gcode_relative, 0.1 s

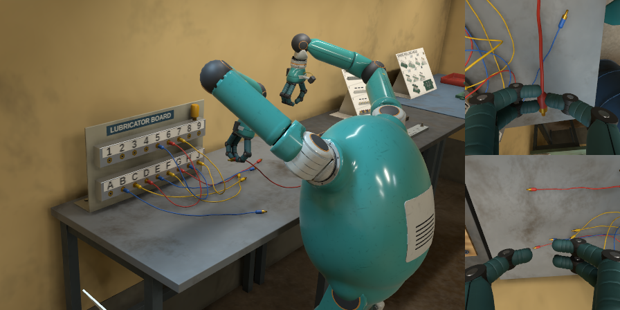R 452 -278 303, 5 0 -100, 1 100 0, 24, tips 0 -21 129, 12 20 130, -12 20 130. L 390 114 191, 7 25 -96, -96 29 1, 4, tips 0 11 129, 12 -9 130, -12 -10 131. Base. Camera -704 1385 861, 61 -70 -36, -74 -67 5

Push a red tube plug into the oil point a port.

T1 G91 G1 X0.0 Y0.0 Z0.0 A0.0 B0.0 C0.0 S24.2
T2 G91 G1 X8.6 Y19.7 Z13.6 A-0.2 B0.2 C-4.1 S0.0
T2 M100 (thumb) 0.0 2.0 2.0
T2 M100 (index) 0.0 -2.4 2.3
T2 M100 (middle) 0.0 -2.0 1.5
